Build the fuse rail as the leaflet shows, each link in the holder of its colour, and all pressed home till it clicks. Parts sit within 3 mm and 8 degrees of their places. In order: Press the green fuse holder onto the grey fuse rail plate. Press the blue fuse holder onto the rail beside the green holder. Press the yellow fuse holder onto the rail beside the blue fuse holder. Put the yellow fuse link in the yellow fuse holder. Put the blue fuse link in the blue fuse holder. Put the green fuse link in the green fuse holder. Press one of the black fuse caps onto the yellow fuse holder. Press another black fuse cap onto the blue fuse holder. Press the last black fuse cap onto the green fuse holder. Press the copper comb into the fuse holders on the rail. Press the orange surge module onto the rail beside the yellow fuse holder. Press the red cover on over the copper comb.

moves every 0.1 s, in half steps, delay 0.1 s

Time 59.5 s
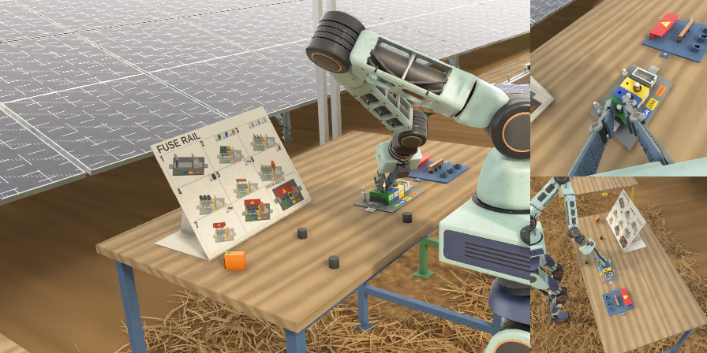C520 R568649638488570570599500517017e531542541

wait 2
R497476500
R492452497500498500529
R470448477500494500500
R445460457498490499500
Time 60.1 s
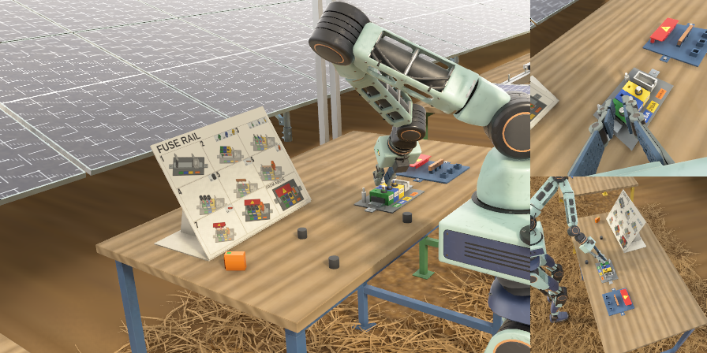C520 R567643638488570570598500518017e534536539

R426474442498488499500
R420488437497486500500
R417494437497486500500
R417498437497486500500
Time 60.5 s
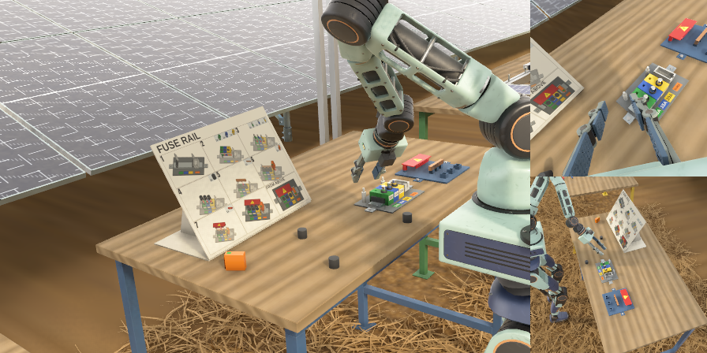C520 R553637626482571568597500526046e539526522

R417500437497484500500
R417502437497484498500
R417506437497486498500
R417508437496486499500
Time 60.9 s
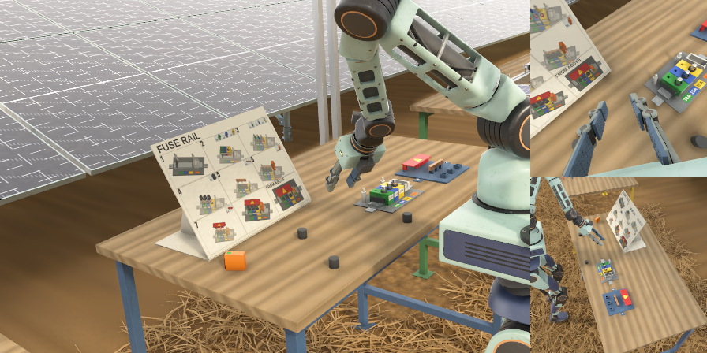C520 R535637613475573564593499537046e543523508

R420512440497486500500
R426516442497486500500
R437522451497488500500
R452526465497490500500
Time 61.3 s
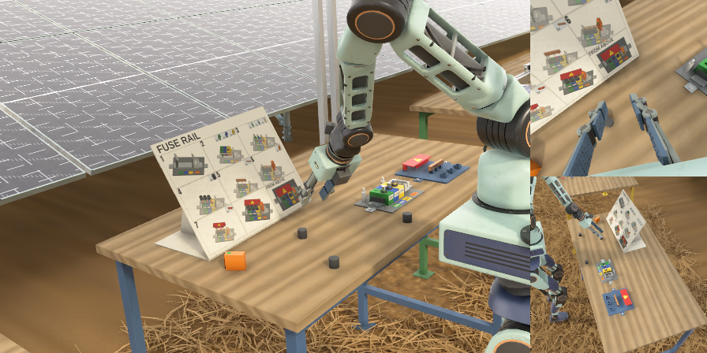C520 R517640599470574560589499546046e545524498

R472528481
R491522493
R498512499
R500504500
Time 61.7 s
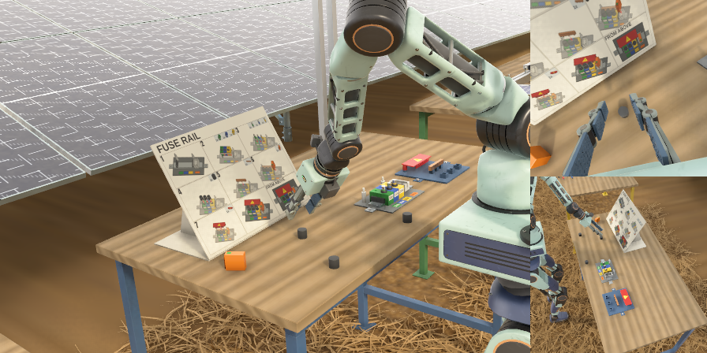C520 R511645594467575558587500549046e542528495

hold
hold
R502520501
R503540502
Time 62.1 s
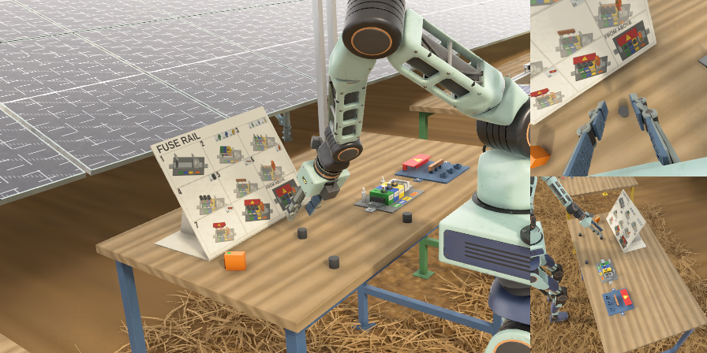C520 R510646594467575557587500550046e542529495

R502548501501500498500
R502544501
R500532500
R500520500
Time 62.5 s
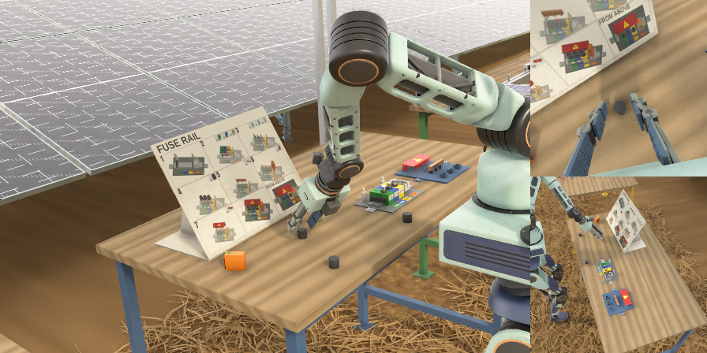C520 R511656594468575558587499550046e535539493

R500508500
R500502500
hold
hold
R500500500500500500460
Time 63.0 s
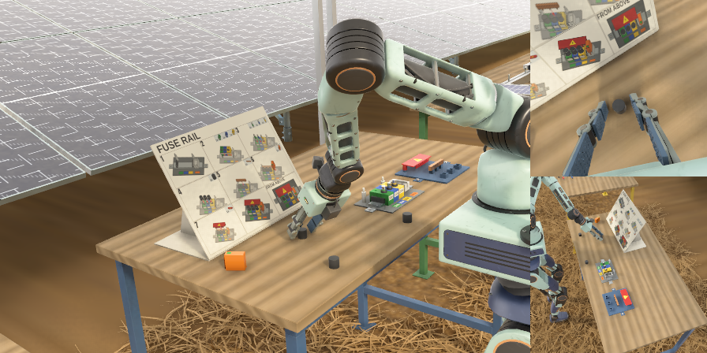C520 R511658594467575558587499550046e534542493

R500500500500500500460
R500500500500500500460
R500500500500500500464
hold
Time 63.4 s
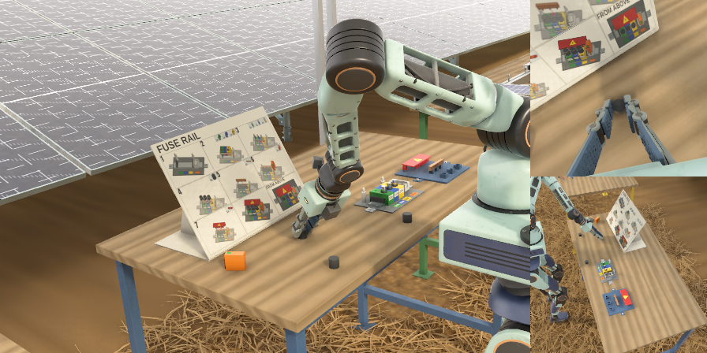C520 R511658594467575558587499550023e534542493

hold
hold
hold
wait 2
R502476501
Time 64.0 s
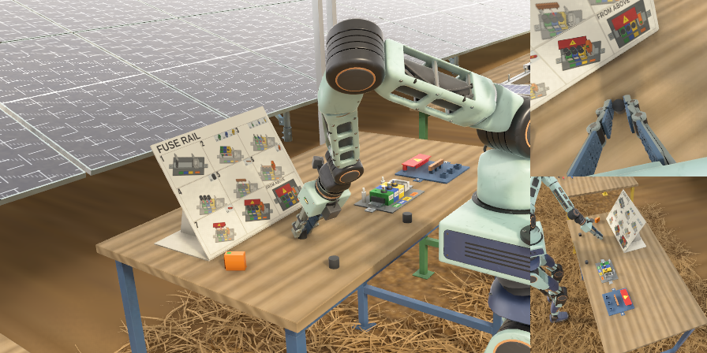C520 R511658594467575558587500550022e534542493

R508450506500502500500
R530438523498514499500
R554440545500524500500
R567452557500530500500
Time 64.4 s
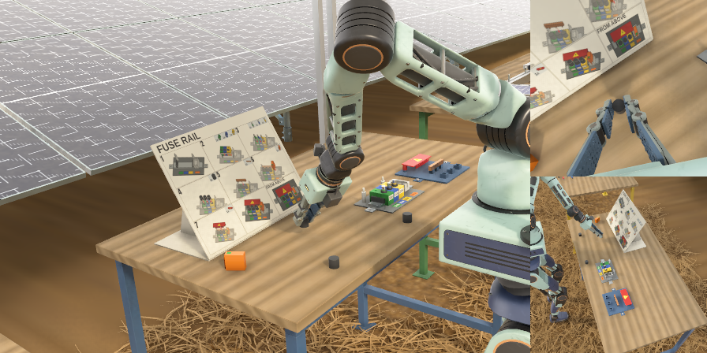C520 R514649596470575559589499546022e539532496

R575464564500536500500
R579474567500538500500
R579480567501538498500
R579484567501538498500
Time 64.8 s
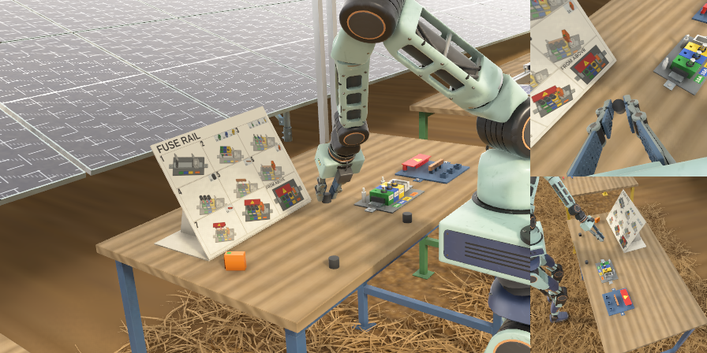C520 R530640610485575564597500522022e543523506

R579486567500536500500
R579488567500536500500
R579492564501536498500
R579494564501538498500
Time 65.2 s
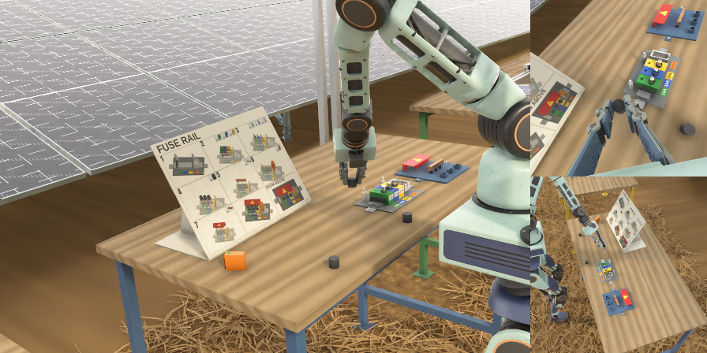C520 R547637625504576565600500494022e544520519

R581496566500538500500
R579500564500536500500
R576504562502534501500
R563512552502530501500
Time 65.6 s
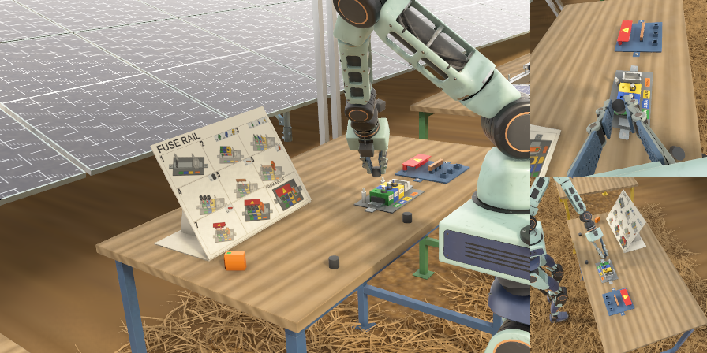C520 R565636640522576562594499466022e545521535

R549518541500524500500e491528551
R530522523501514498500e485528532
R513522510e488522516
R504512501e492512504
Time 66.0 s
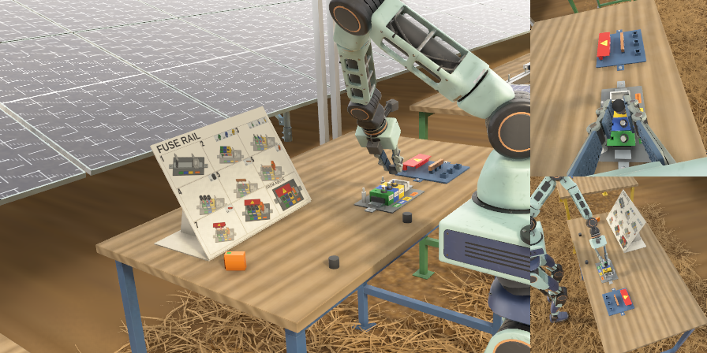C520 R576640649533575557587500450022e544526547

Re497502500
hold
hold
R500508500
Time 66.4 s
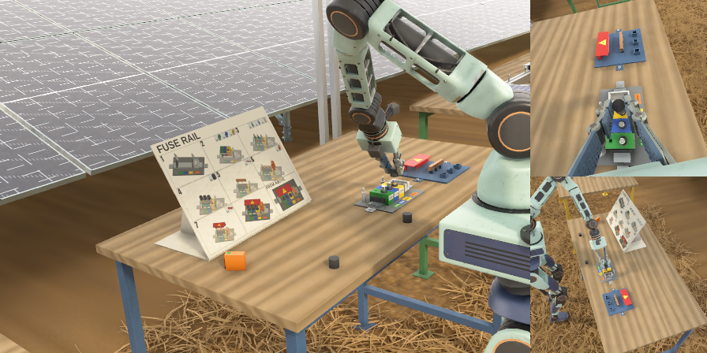C520 R576641649533575557587500450022e543527548

R499514502499500502500
R499518502
R500522500
R501526498
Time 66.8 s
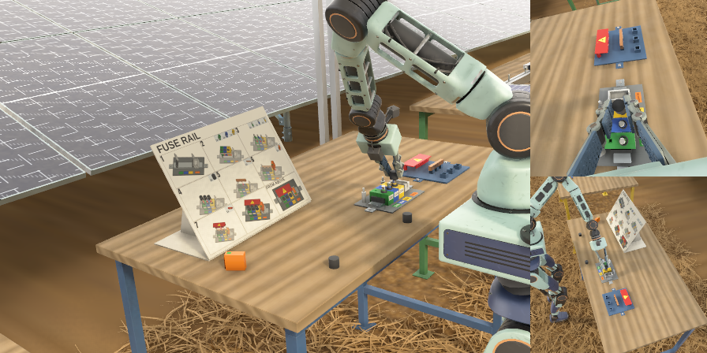C520 R576644649533575557587500450022e542529549

R500528500
R503526502
R503524505
R502528507
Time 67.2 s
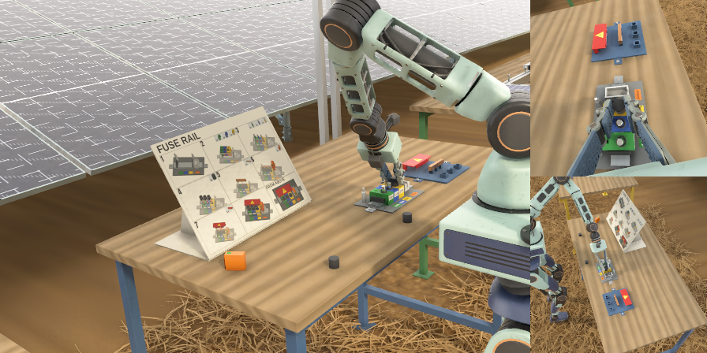C520 R576648649533575557587500450022e539533550

R502528507
hold
hold
R502526507
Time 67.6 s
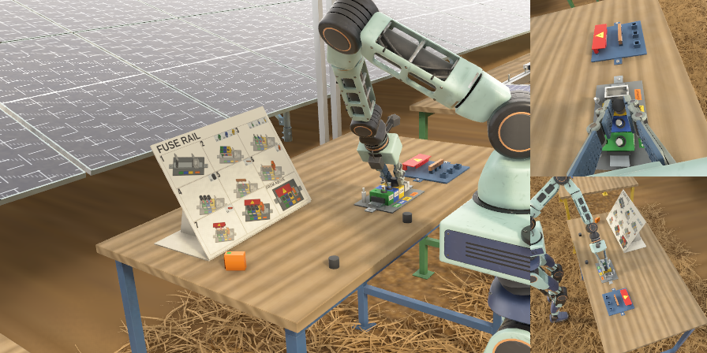C520 R576649649533574558587500450022e539534550

hold
R502524507
R500512503
R500500500
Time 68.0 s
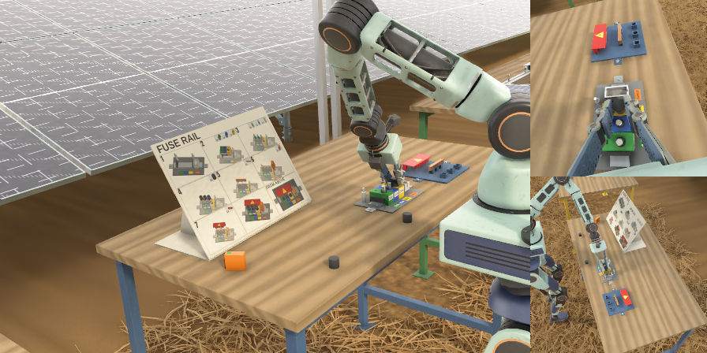C520 R576649649533575558587500450022e539534550

R498496499497500500500
hold
hold
R500498500500500500510
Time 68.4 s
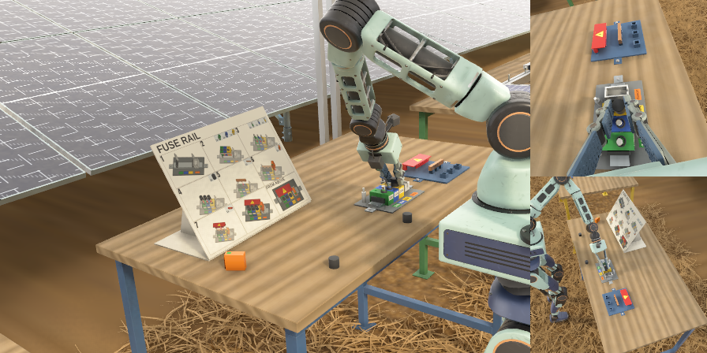C520 R576649649533575557587500450022e539533550

R499500502
hold
hold
hold
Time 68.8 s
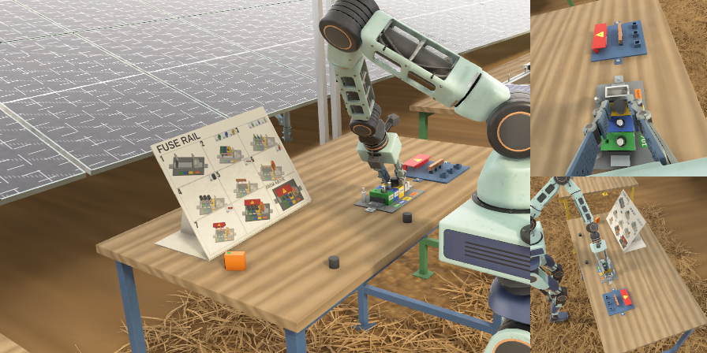C520 R576649649533575557587500450032e539533550

hold
hold
R501476498
R500452490500502500514
R500450457500512500500
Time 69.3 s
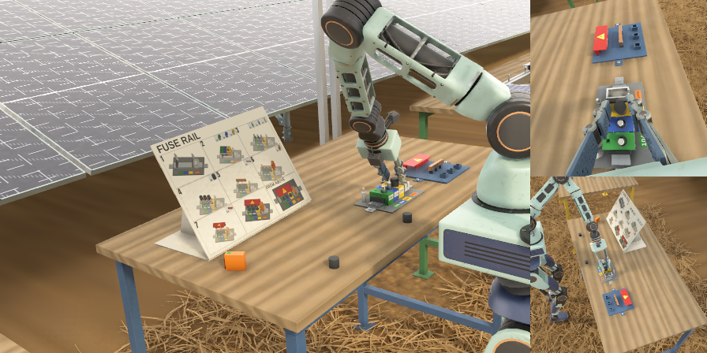C520 R576645649533575557587500450032e540532549

R498466422500520500500e500472429
R496482401498524499500e490486419
R498494392498526499500
R498504392500528500500
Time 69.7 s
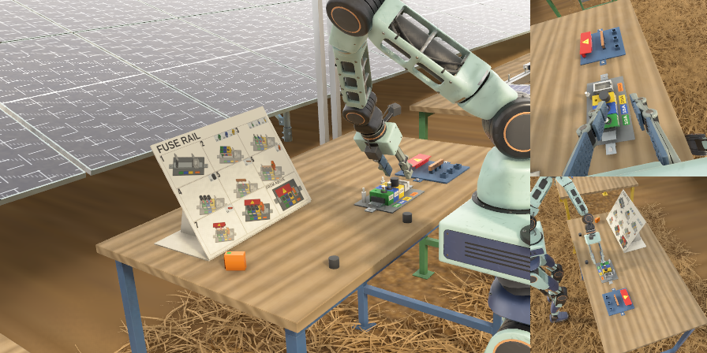C520 R576639632541576551579500438046e542525536

R497512396500526500500
R498520412498522499500
R500526432498518499500
R501528460
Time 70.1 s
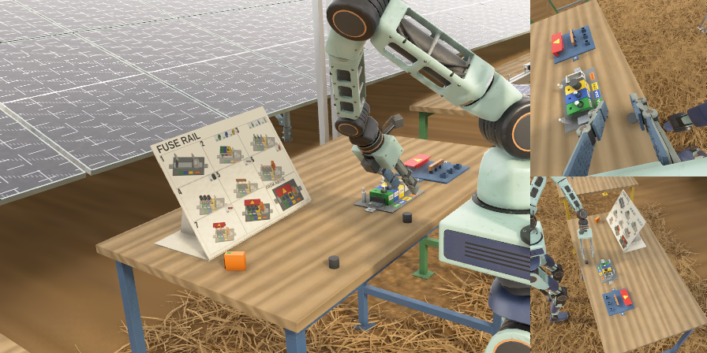C520 R576642611549576544567500426046e540525521

R501524483498504499500
R501514496
R500506500499502502500
hold
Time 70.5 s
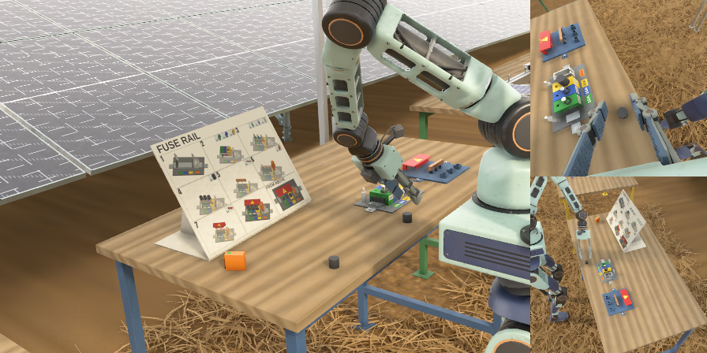C520 R576646607551575542564499423046e538528520

hold
R497520500
R497540500
R500546500
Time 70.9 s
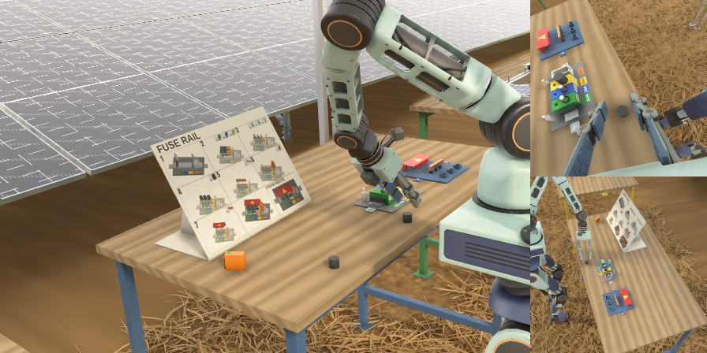C520 R575649607550576541564500423046e537529521

R498544499
R501532498
R500520500
R500510500
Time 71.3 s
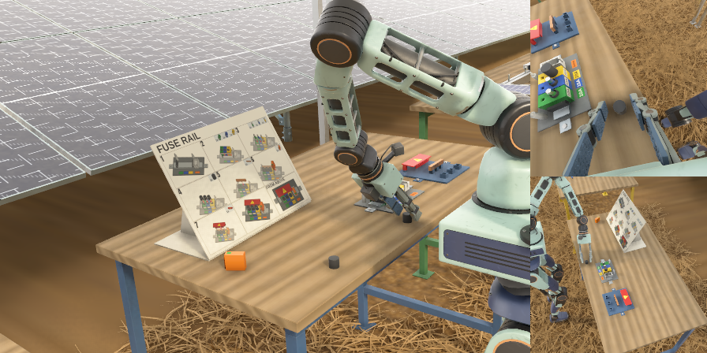C520 R576657607551576542564500423046e532536524

hold
hold
hold
R500500500500500500460
R500500500500500500460
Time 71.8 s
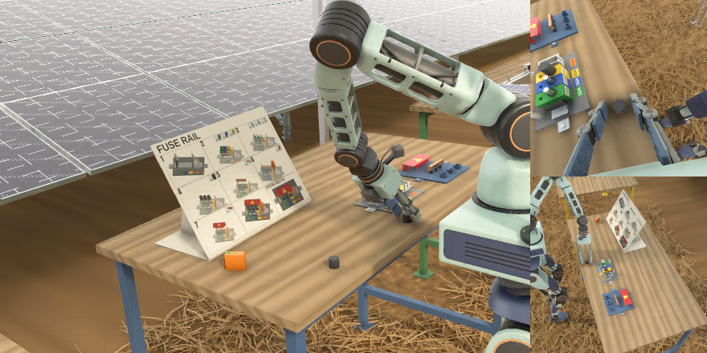C520 R575658607550576541564500423046e532537524

R500500500500500500460
R500500500500500500464
hold
hold
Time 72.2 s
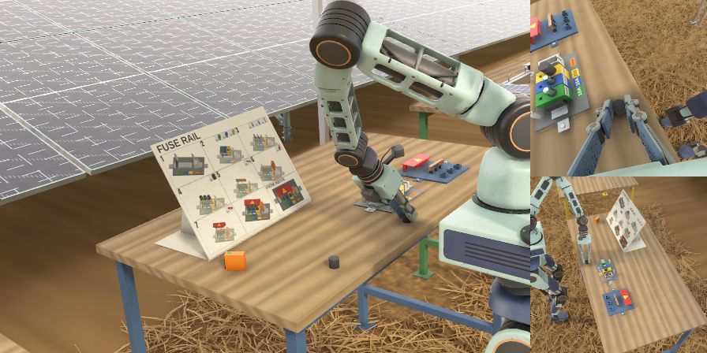C520 R575658607550576541564500423023e532537524

hold
hold
hold
hold
R499476502
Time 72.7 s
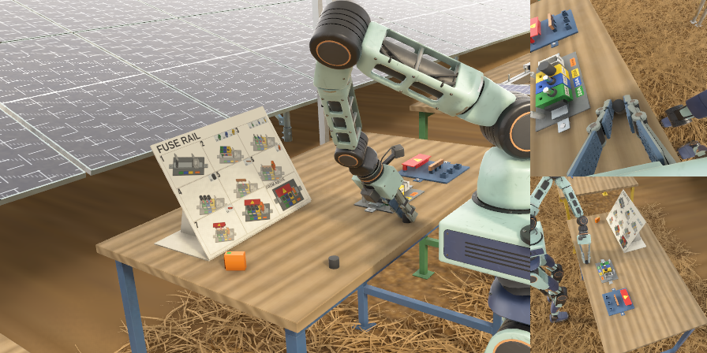C520 R575658607550576541564500423022e532537524

R499452507500498500500e519468482
R498438529500492500500e527460491
R494434556501484498500
R491446579501478498500
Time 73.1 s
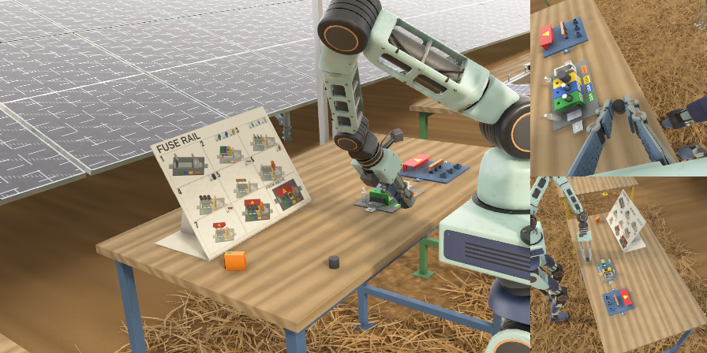C520 R575649610549576543566500425022e536530522

R491460592501474498500
R490474597502474501500
R489484595502474501500
R492496582502476501500
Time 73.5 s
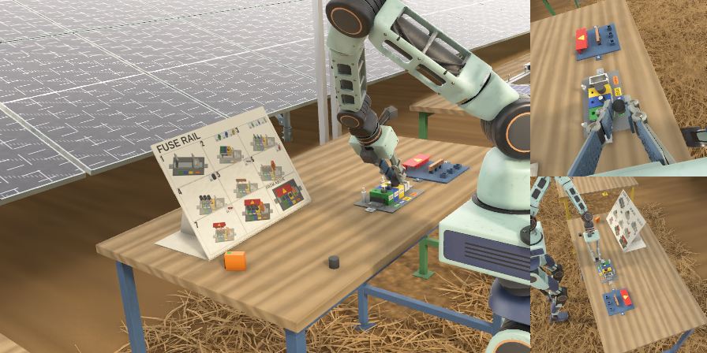C520 R573639632540576552580500439022e541525532

R494506563500480500500
R496514538500488500500
R498518516
R498514503
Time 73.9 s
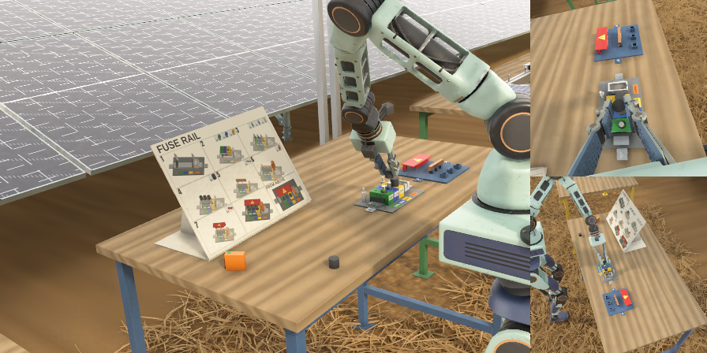C520 R572641644533576556586499449022e543525542

hold
hold
hold
R500504500
R502510501
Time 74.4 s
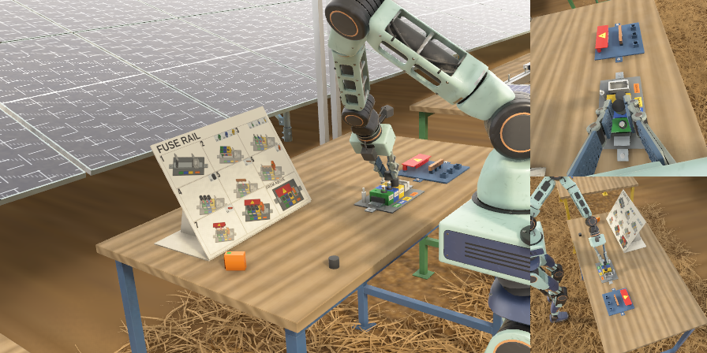C520 R572642644533576556586499449022e542527543

R502518501503498500500
R500524500
R500526497500500500500
R501526498
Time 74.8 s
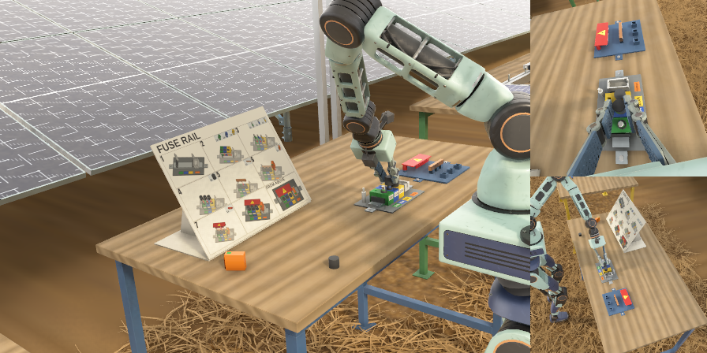C520 R572645644533575557587500450022e539531543

R503526502
R503524505
R502526507
R502528507
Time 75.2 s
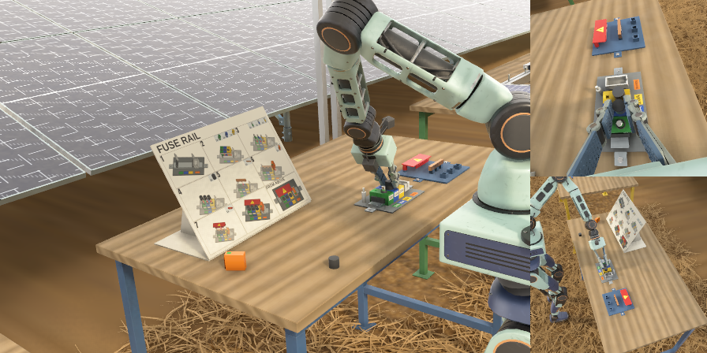C520 R572649644533575558586501450022e537534545

hold
hold
R500512503
R500498500
R498496499
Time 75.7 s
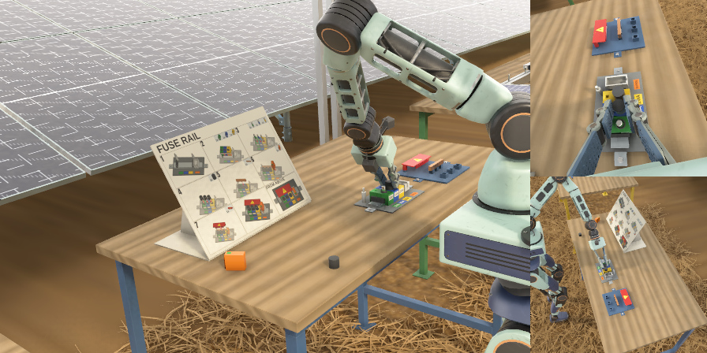C520 R572649644533575558586500450022e537534544

hold
hold
R500498500500500500510
hold
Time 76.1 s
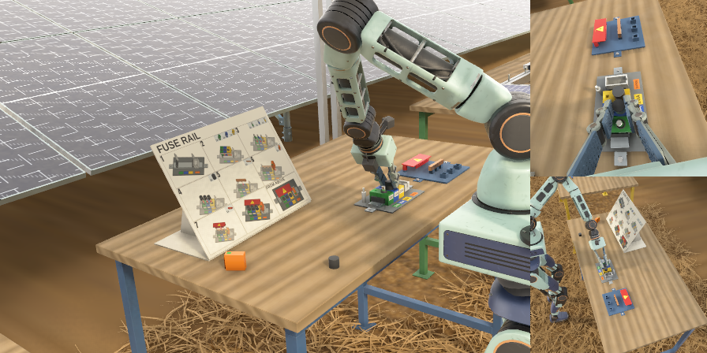C520 R572649644533575557586500450022e538533544

R500500500
R500502500
hold
hold
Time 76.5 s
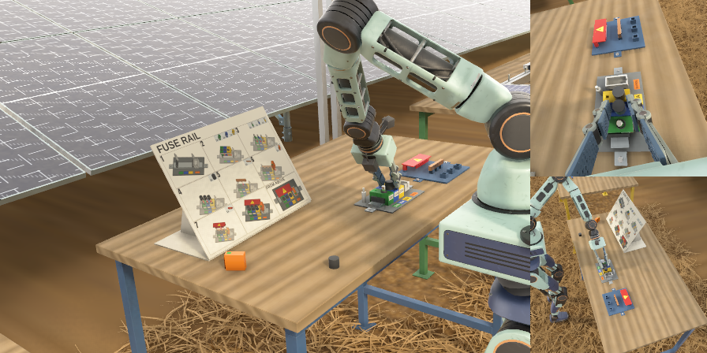C520 R572649644533575557586500450032e538533544

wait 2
R498474499
R496448492500498500514
R481446462500496500500
R466456430500492500500
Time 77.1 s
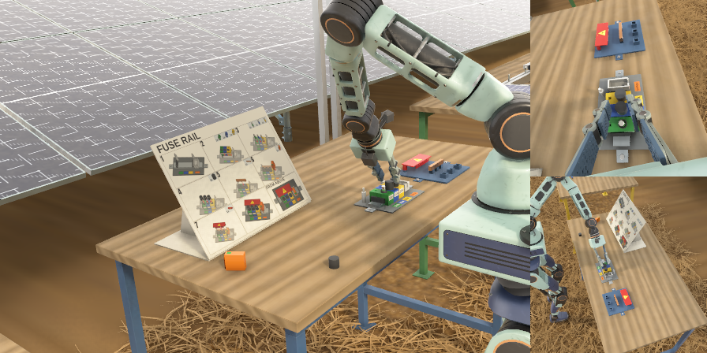C520 R571643643533575557587500450032e540528542

R453472410498490499500
R452486406498490499500e502486397
R451494403501490498500e501496394
R448496401501490498500e510494399
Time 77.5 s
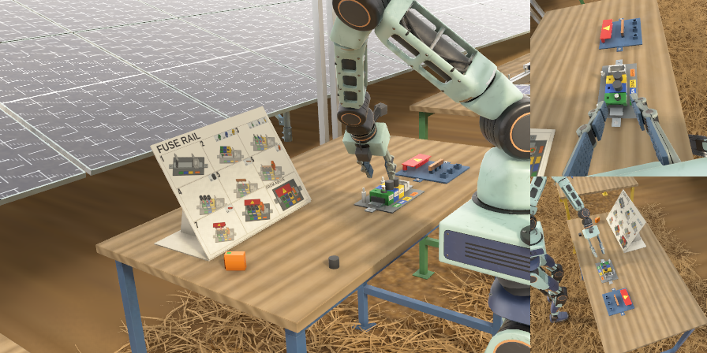C520 R562636625528576559590500457046e543521522

R448496401500490500500e521494405
R451500403498490499500
R450502402498490499500
R448502404500490500500
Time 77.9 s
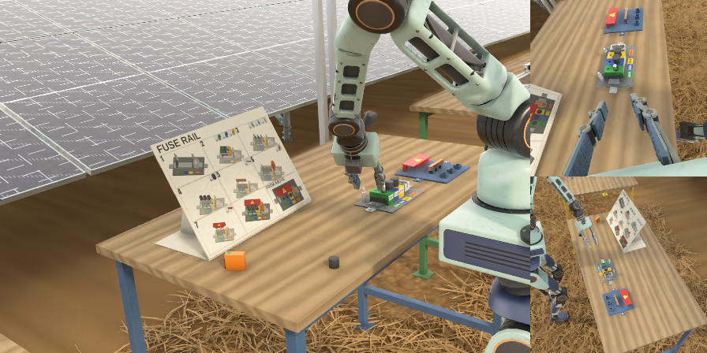C520 R551635603524575562593500464046e547520501

R451504403500490500500
R451506403498490499500
R448508404497490500500
R448510404499490502500e533508445
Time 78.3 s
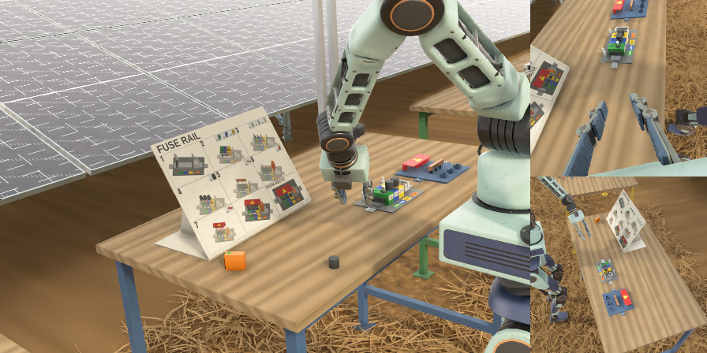C520 R540636582519575563596500472046e555520485

R450514405500490500500e529514447
R451518406498490499500e522516456
R459526422498492499500e510518467
R469530443499494502500e500522474
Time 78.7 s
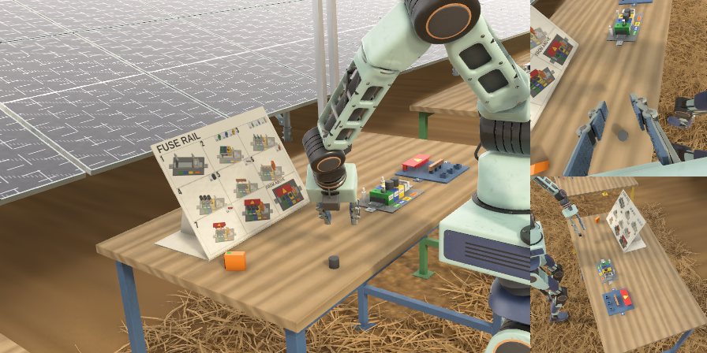C520 R531638563514575565598500478046e562522473

R482530468499496502500
R493526487
R498516499
hold
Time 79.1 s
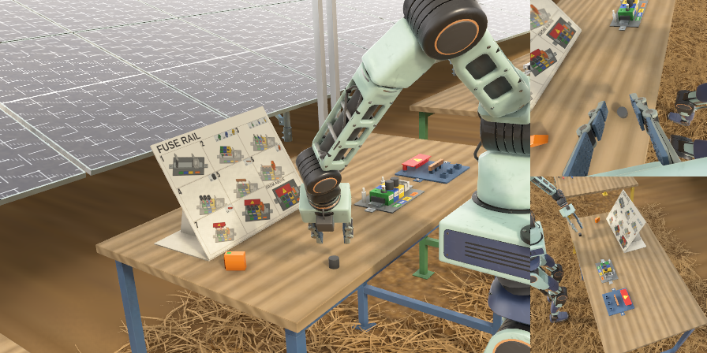C520 R525645552511575565598500482046e561527468

R500500500
hold
R500504500
R500520503
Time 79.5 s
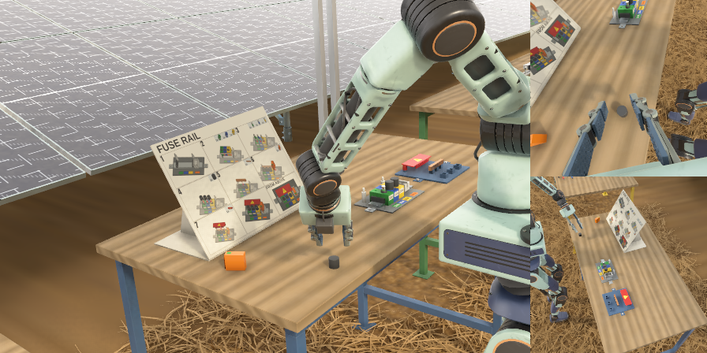C520 R525646552511575565598500483046e561527468

R500538503
R499546502
R500542500
R500532500
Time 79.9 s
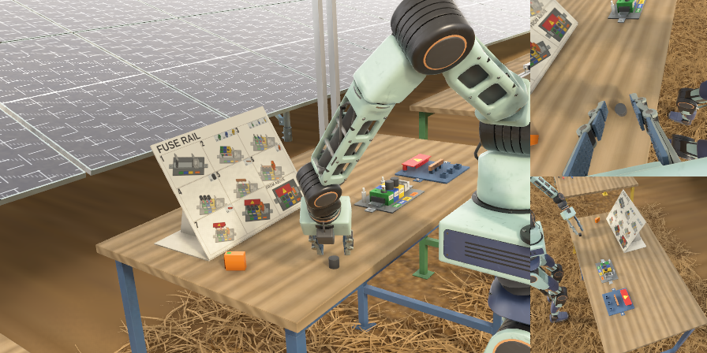C520 R525653552511575565598500482046e556533467

R500520500498500499500
R500510500
hold
hold
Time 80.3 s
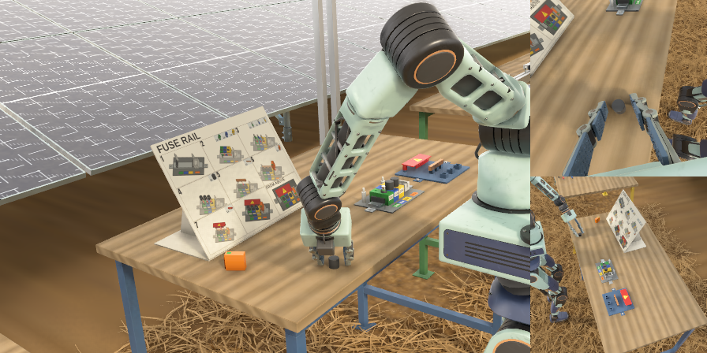C520 R525658552512575565598500482046e553536467

R500500500500500500460
R500500500500500500460
R500500500500500500460
R500500500500500500465
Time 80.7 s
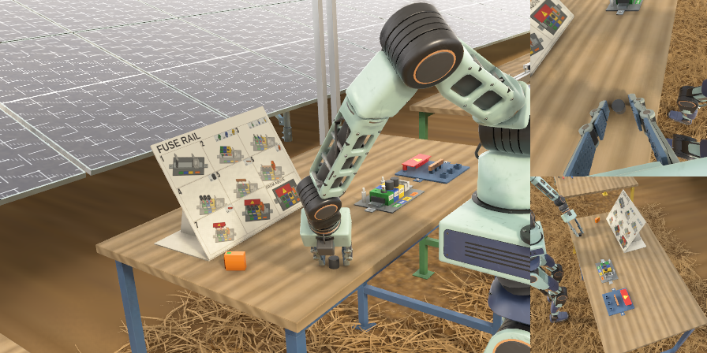C520 R525658552512576564598500482040e553536467

hold
hold
hold
hold
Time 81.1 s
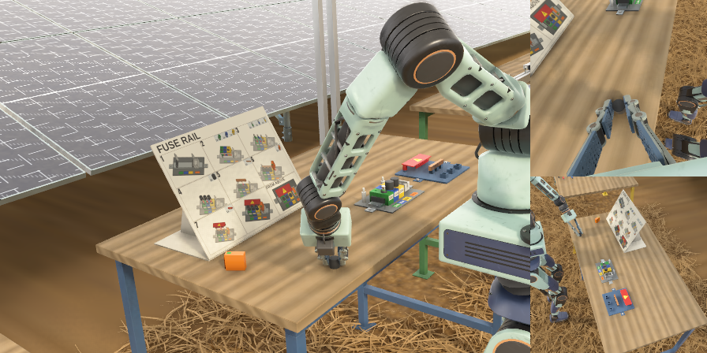C520 R525658552512576564598500482022e553536467

R500476503
R504450508
R518440532500504500500e525456517
R530440559502508501500
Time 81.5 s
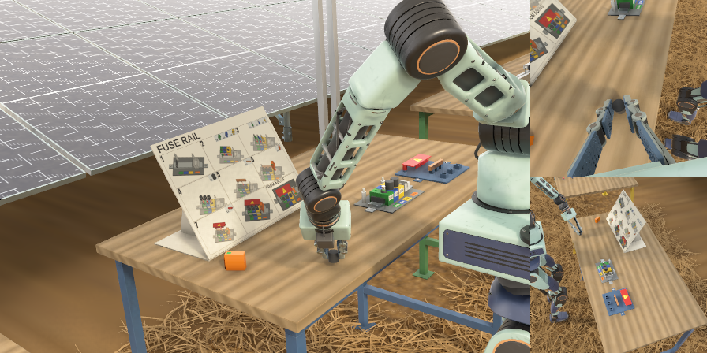C520 R525652553512576564598500483022e556532469

R536452577500510500500
R542466586501510498500
R544474590503510500500
R545478591503512500500
